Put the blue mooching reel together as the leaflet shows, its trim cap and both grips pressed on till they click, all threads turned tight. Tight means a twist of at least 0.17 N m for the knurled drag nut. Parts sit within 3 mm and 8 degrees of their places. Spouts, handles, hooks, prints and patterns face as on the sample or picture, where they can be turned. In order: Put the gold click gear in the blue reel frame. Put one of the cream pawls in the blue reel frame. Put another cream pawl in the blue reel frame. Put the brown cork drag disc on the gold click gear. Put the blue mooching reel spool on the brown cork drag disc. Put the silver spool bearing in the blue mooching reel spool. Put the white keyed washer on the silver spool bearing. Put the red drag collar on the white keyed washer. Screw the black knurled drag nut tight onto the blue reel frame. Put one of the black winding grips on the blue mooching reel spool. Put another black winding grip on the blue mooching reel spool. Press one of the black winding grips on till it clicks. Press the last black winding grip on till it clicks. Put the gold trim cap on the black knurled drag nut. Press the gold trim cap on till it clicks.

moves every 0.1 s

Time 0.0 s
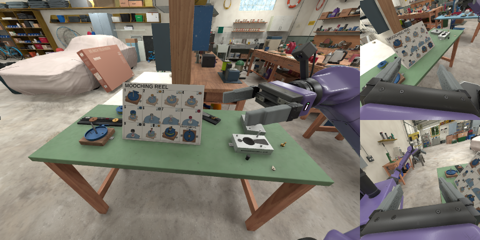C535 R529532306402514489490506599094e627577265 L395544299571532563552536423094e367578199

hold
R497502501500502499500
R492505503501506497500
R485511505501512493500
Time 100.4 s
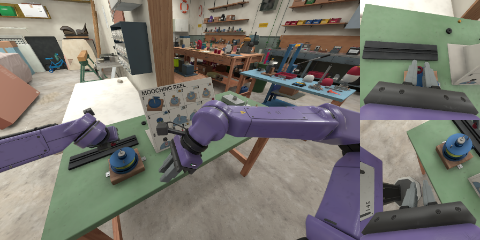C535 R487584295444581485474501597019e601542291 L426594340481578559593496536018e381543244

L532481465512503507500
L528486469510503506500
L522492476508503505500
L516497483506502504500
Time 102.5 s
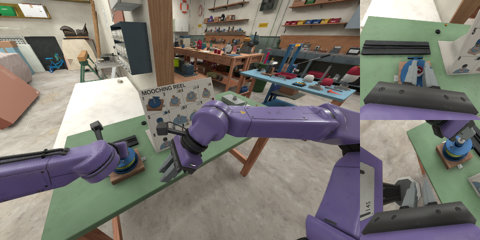C535 R487584295444581485474500597019e601542291 L438593330476563573595500531018e383540244

L500509500
L500507500
hold
L500503500
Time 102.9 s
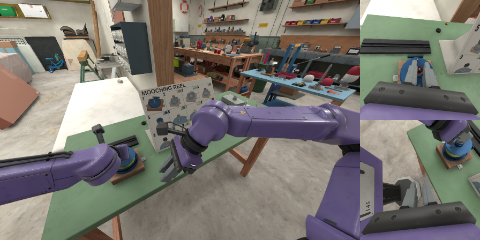C535 R487584295443581485474500597019e601542291 L438595330476563574595500531018e383541245

hold
hold
hold
hold
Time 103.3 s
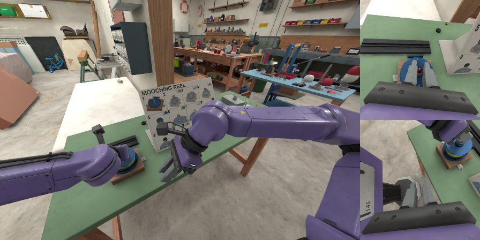C535 R487584295444581485474500597019e601542291 L438595330476563574595500531018e383540245

L499502500499500500510
hold
hold
L500500500
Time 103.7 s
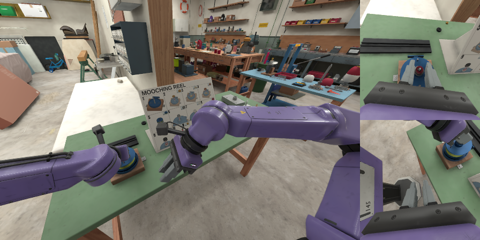C535 R487584295444581485474500597019e601542291 L438596330476564573595500531028e383541245

L501497499
L501492497
L499484495
L494476492
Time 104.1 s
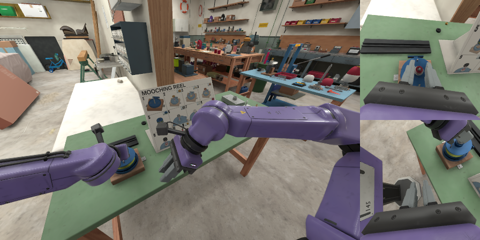C535 R487584295444581485474500597019e601542291 L438594329476563573595500531028e383540244

L482476494500501500500
L465481498
L451490504500502500500
L444497508499502500500
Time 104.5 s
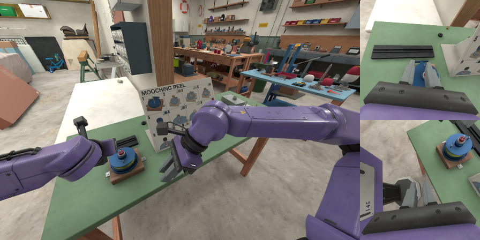C535 R487584295443581485474500597019e600542291 L430587328477563574595500530028e376543234

L443501509499502500500
L443503510500502500500
L443504510500502500500
L443504510
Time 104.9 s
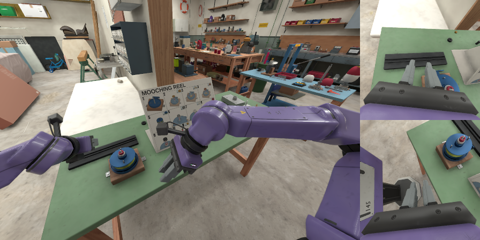C535 R487584295443581485474500597019e601542291 L408587332480564574596500527028e370554223

L446505509500502500500
L452504509
L461503507
L471502505
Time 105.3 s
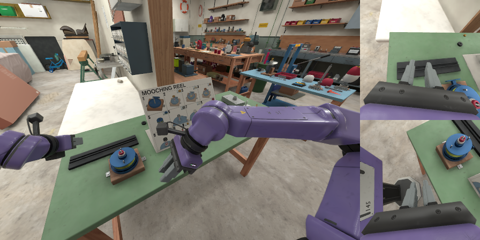C535 R487584295444581485474500597019e601542291 L392589335481564574597500525028e367561218

L481501504500501501500
L489501502
L494500501
hold
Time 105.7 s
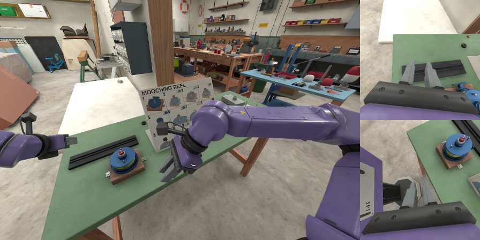C535 R487584295444581485474500597019e601542291 L385589336481564574597500524028e367562217

hold
hold
B501500499
B509500490
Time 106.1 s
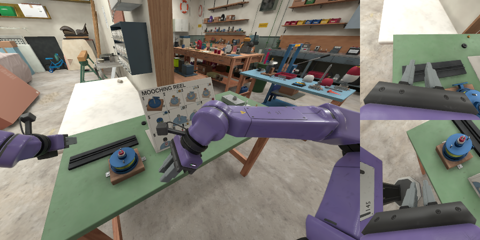C535 R487584295444581485474500597019e601542291 L385589336481564574597500524028e367562217

B523499473
L501501504 B538498454
R501502506 B548497442
B552497438
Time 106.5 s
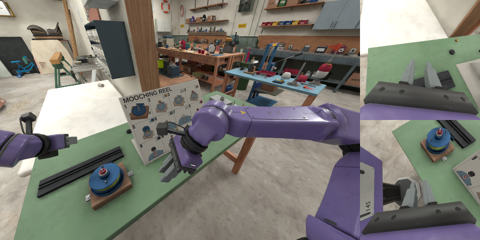C535 R487584295444581485475500597019e600542290 L385589336481564574597500524028e368562211

L502500501 B550497442
B541498453
B526499470
L499499496 B510500488
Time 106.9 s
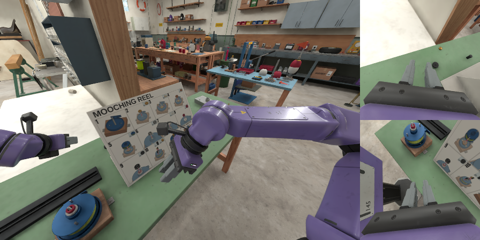C535 R487584294444581484474501597019e601542289 L386590336481565574597501524028e367562215

L498498494
R499498495
hold
hold
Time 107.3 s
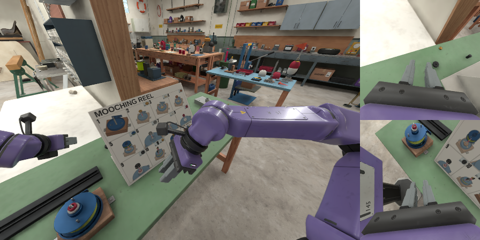C535 R487584295444581485474500597019e601542291 L385589336481564574597500524028e367563217

hold
hold
hold
hold
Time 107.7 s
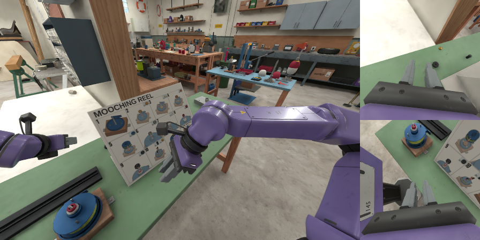C535 R487584295444581485474500597019e601542291 L385589336481564574597500524028e367562217

hold
L496502505498498499530
L491503510495496499500
L485507519491491497500
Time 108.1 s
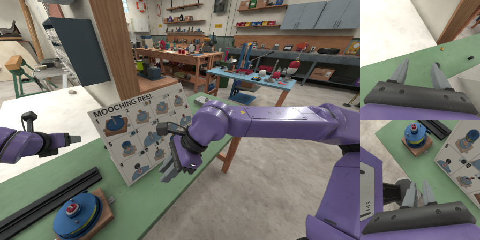C535 R487584295444581485474500597019e601542291 L383590338480567572596500527058e367561219

L482510528486487495500
L483515535480480492500
L489518539475476489500
L502520536473472485500
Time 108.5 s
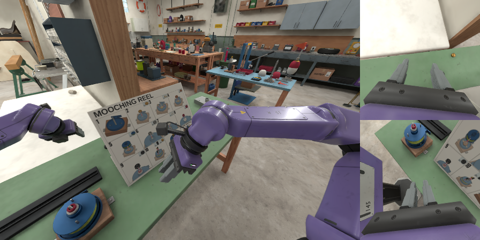C535 R487584295444581485475500597019e601542291 L377596350473584547587500549058e375550238

L516520531474471482500
L533520523476471479500
L546519516478472478500
L552518508482476480500
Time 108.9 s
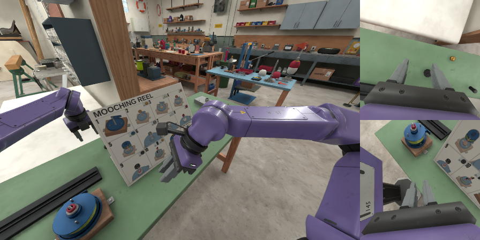C535 R487584295444581485475500597019e601541291 L389603358487598511565500576058e393549265

L550517502487480483500
L538516498492487488500
L524515497496492493500
L511511498498497497500
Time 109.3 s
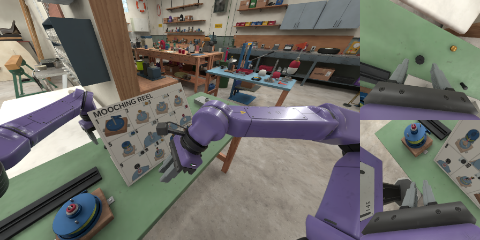C535 R487584295444581485474500597019e601542291 L402609358499600500552500585058e402554273

L504508499
hold
L500501500
hold
hold
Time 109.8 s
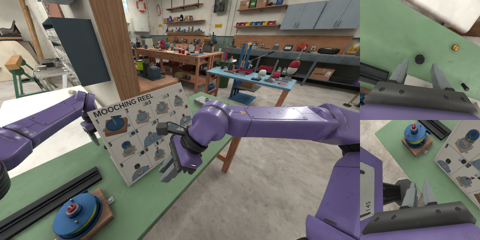C535 R487584295444581485474500597019e601542291 L402610357500600500552500585058e401555274

L500505500500500500485
L500510500
L500518499
L500523499500500499500
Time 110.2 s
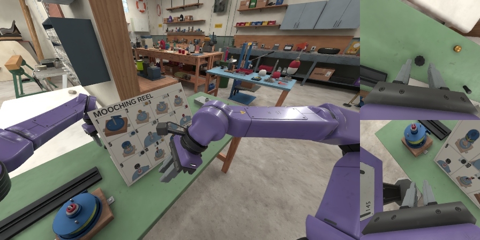C535 R487584295444581485474500597019e601542291 L402614357500600500552500585043e401556274

L500523499
L500519500
L500513500
L500509500
